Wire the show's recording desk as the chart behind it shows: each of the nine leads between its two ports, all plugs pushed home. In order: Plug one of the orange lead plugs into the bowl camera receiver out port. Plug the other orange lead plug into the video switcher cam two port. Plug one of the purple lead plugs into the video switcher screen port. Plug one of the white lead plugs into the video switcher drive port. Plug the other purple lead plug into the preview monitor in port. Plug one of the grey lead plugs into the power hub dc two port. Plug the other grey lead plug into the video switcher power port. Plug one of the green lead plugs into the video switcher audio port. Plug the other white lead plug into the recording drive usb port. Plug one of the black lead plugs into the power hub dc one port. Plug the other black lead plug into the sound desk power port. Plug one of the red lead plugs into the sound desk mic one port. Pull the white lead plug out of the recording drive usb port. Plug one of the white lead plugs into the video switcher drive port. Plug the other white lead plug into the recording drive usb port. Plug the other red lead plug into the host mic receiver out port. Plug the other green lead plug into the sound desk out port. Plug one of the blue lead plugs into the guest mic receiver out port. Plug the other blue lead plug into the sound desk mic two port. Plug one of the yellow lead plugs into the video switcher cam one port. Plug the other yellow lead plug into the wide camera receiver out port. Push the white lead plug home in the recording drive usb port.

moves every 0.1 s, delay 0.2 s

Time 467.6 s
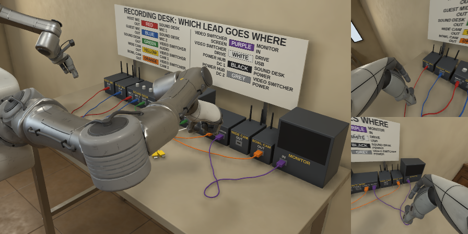C527 R521629482494591542599500512010t517532622i518569624m507547580r489543571e475578374 L383638631542590509526497404007t517466622i518432623m507453580r489457571e282565600

L462483502501514500500
L471487502500511500500
L479491501500508500500
L486494501500505500500
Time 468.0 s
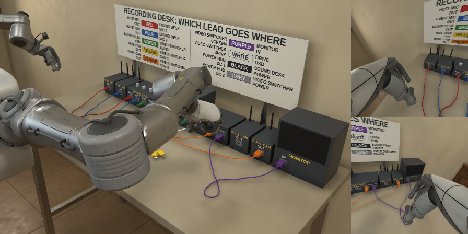C527 R521629482495591542599500512010t517532622i518569624m507547580r489543571e475578374 L365631632543590501504500400007t517466622i518432623m507453580r489457571e260572585

L489496500501504500500
L493497500
L495498499500501500500
L498498499
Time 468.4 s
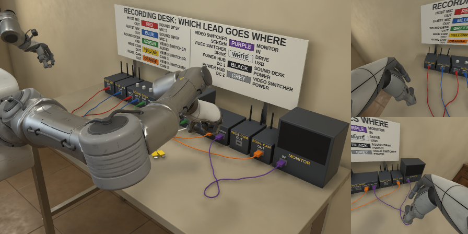C527 R521629483495591542599500512010t517532622i518569624m507547580r489543571e475578374 L360629632542591499496500400007t517466622i518432623m507453580r489457571e254575580

hold
hold
hold
hold
